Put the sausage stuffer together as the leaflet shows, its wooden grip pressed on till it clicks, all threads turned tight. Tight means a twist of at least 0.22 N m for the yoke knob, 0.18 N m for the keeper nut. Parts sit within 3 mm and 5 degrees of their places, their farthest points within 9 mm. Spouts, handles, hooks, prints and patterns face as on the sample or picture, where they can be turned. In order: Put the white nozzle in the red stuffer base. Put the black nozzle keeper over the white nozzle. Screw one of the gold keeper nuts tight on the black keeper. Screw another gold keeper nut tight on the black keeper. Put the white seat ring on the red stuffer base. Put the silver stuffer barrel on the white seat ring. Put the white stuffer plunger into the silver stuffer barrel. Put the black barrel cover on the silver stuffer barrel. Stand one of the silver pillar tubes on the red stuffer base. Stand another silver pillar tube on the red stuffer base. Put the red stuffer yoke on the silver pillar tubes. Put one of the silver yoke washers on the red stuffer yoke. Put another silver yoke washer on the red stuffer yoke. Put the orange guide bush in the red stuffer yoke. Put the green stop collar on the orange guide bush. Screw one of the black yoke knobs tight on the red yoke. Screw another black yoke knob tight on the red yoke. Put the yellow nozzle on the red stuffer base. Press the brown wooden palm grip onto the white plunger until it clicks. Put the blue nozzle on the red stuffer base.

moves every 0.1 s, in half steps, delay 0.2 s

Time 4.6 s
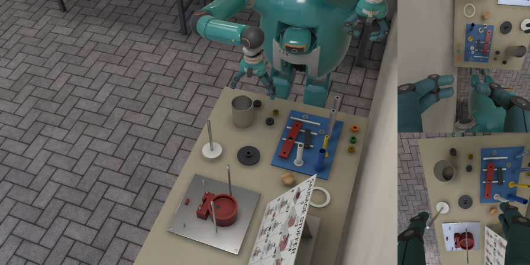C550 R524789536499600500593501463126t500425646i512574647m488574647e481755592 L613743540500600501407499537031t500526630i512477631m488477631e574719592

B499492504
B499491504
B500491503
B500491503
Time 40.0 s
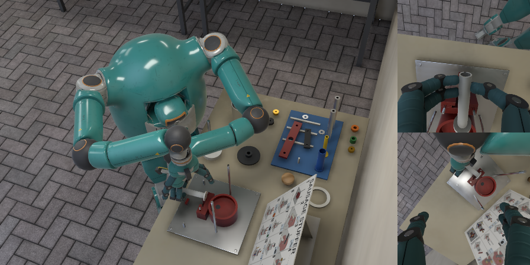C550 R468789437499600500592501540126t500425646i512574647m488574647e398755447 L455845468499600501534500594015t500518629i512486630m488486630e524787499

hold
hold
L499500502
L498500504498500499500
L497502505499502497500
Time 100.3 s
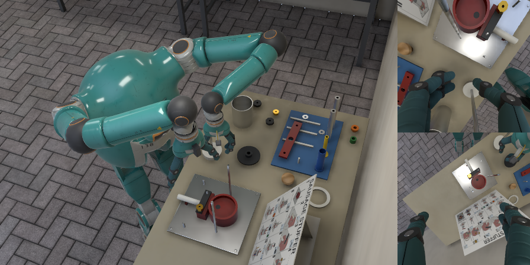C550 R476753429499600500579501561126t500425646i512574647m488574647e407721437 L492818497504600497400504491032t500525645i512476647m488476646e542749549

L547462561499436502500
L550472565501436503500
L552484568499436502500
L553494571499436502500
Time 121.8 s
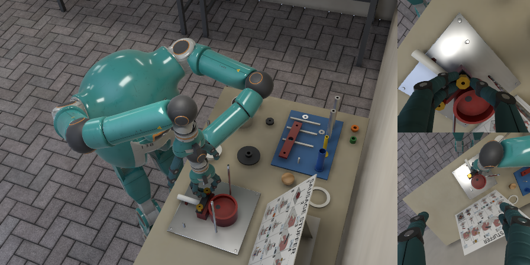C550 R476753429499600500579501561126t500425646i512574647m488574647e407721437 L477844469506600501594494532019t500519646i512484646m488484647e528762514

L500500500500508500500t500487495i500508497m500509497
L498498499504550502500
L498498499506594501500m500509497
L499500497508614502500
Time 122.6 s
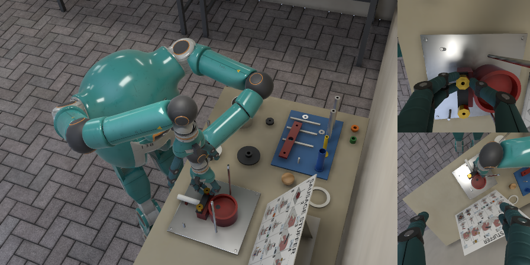C550 R476753429499600500579501561126t500425646i512574647m488574647e407721437 L477844468506600501583495445015t500517645i512484646m488484646e528762514

L498500499508618502500
L497498501508618502500e498494499
L497498501509618500500
L497500501509618500500
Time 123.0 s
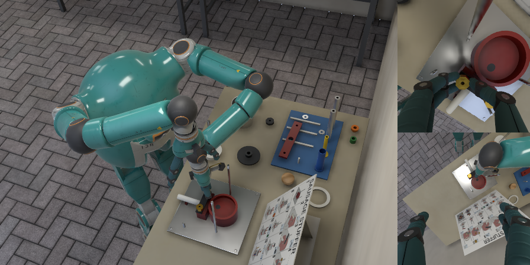C550 R476753429499600500579501561126t500425646i512574647m488574647e407721436 L477844468506600501510500400015t500517645i512484646m488484646e528762513

L497500501509618500500
L499500502509618500500e498494499
L499500502508618502500
L499500502508618502500
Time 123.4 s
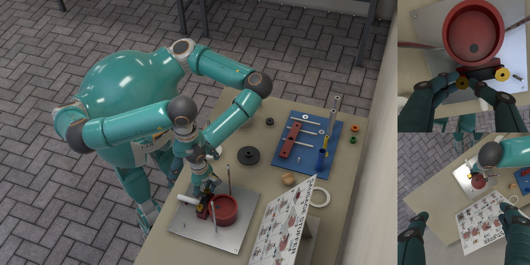C550 R476753429499600500579501561126t500425646i512574647m488574647e407721436 L476844468506600501429505430015t500516644i512484646m488484646e527761513

L501500503509618500500
L501498503507618499500e498492499
L501500503507616499500
L502500501509618500500
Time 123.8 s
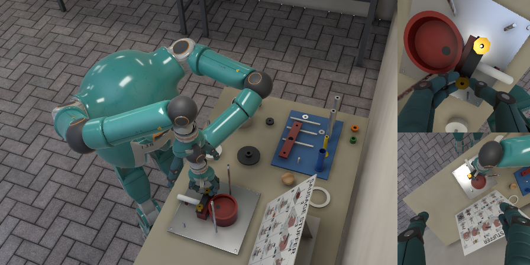C550 R476753429499600500579501561126t500425646i512574647m488574647e407721436 L476844468506600501401506512015t500516644i512484646m488484647e527761513

L502498501509618500500
L502500501509618500500
L503500499509618500500e498494499
L503498499508618502500t500490497i500508497m500510496
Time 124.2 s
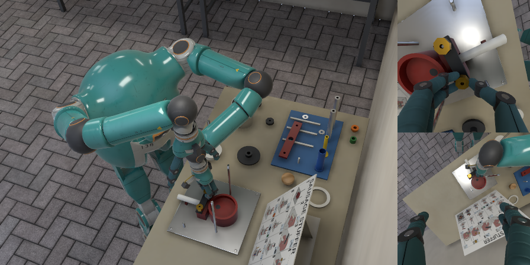C550 R476753429499600500579501561126t500425646i512574647m488574647e407721436 L476844469506600501446503584015t500516644i512484646m488484647e527760513

L501498498508618502500t500493498i500506498m500507497
L501500498507618499500t500497499i500502499m500502499
L501500498507610499500t500500499i500499500m500499500e498494499
L500500500504570500500t500501499i500497500m500497500
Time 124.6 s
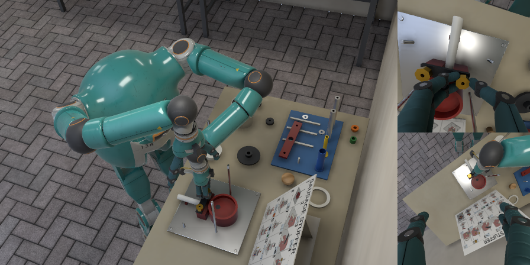C550 R476753429499600500579501561126t500425646i512574647m488574647e407721436 L477844469506600501532497595015t500517645i512485645m488484646e527760513

L500500500502524501500t500502499i500497500m500497500
hold
Li500499500
L500500500500492500500
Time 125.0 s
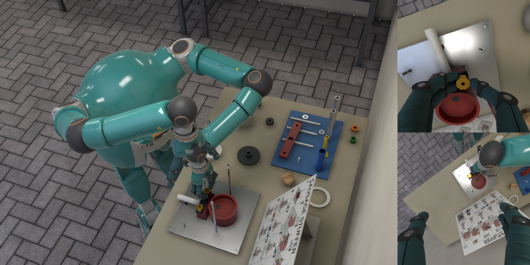C550 R476753429499600500579501561126t500425646i512574647m488574647e407721437 L477844469506600501568496573021t500519644i512482645m488481647e527759513

L500500500496450498500m500499500
L497500501494406499500t500501501i500499501
L497500501491388500500m500499500e500498500
L498500499491384500500t500501501
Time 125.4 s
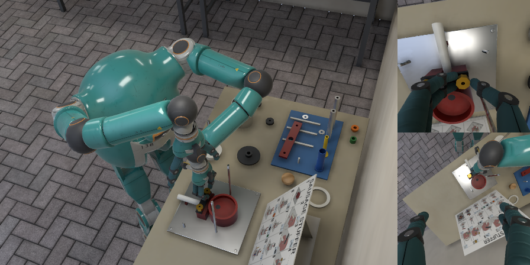C550 R476753429499600500579501561126t500425646i512574647m488574647e407721437 L477844469507600501547496588022t500520644i512481646m488480647e527760513

L500500500491382500500i500499500
L498500499493380501500
L498500499491382500500e499498497
L498500499492382498500
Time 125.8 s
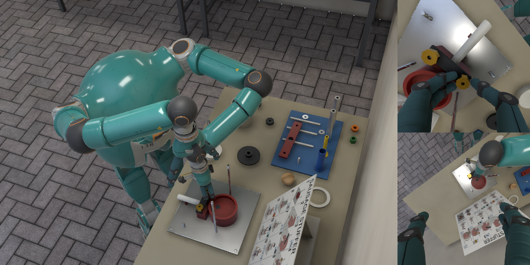C550 R476753429499600500579501561126t500425646i512574647m488574647e407721437 L477844469506600500462502592024t500521645i512480646m488480647e527760513

L500500500492382498500
L501498498491382500500
L500500500491382500500t500501500e499500502
L501500498491382500500
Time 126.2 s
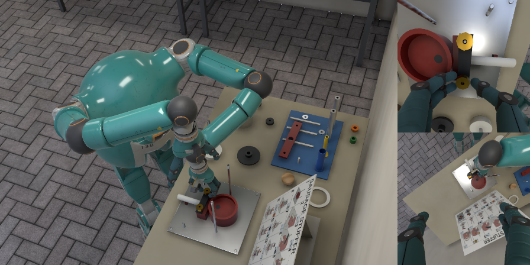C550 R476753429499600500579501561126t500425646i512574647m488574647e407721436 L476844468507600501404506528025t500521645i512480646m488480647e527760513

L501500498491384500500
L500502500493384501500e501502498
L501500498494382499500
L501500498492382498500
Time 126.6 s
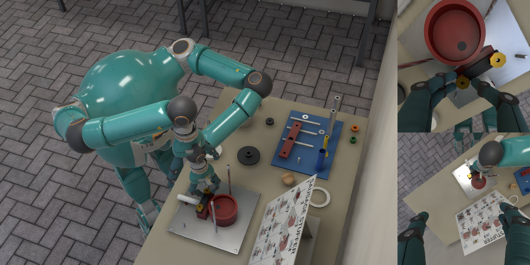C550 R476753429499600500579501561126t500425646i512574647m488574647e407721437 L476844468506600500418505443025t500522645i512479646m488480647e527761513

L500500500491382500500
L502500501491382500500e501500503
L502500501492382498500
L502500501492382498500
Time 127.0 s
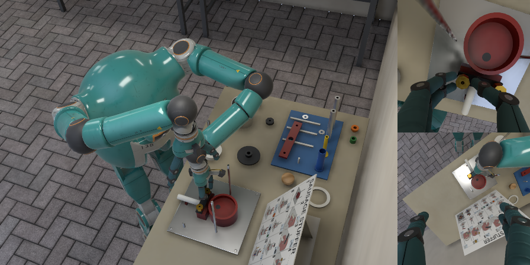C550 R476753429499600500579501561126t500425646i512574647m488574647e407721436 L477845468506600501493501400025t500522645i512479646m488480647e528762513

L502502501493382501500e502502501
L502498501491382500500
L500498500492382498500
L499500502491382500500t500496500i500503500m500504500
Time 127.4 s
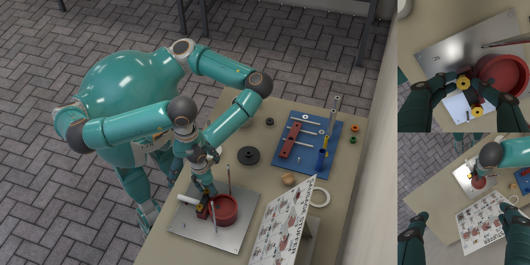C550 R476753429499600500579501561126t500425646i512574647m488574647e407721436 L477845468506600501573496432025t500522645i512479646m488480647e528762513

L499500502491384500500t500495500i500504500m500505500e501502503
L501500503494392499500t500495500i500504500m500505500
L500500500496432500500t500501500i500504500m500502500
Lt500499499i500499500
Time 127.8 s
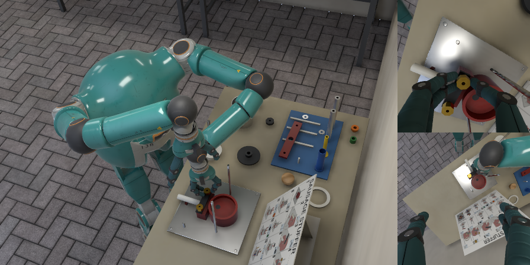C550 R476753429499600500579501561126t500425646i512574647m488574647e407721436 L477844469506600501599494513020t500519646i512482646m488483647e528762514

L500502500500496500500t500494498i500502499m500504498
Lt500489496i500505498m500507497
L500500500t500490497
L500500500500508500500m500506498
